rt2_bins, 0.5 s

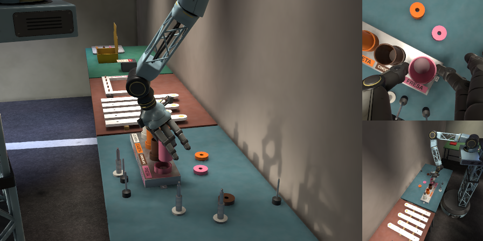R 522 95 930, 39 7 -92, 17 -98 0, 49, tips 0 -38 176, 30 95 176, 0 34 178, -30 95 176. Camera -91 -1154 1576, 44 81 -37, 88 -48 1

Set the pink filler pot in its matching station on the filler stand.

0 120 122 111 128 129 128 198 128 128 128 128 128 128 128 128 128 128 128 128
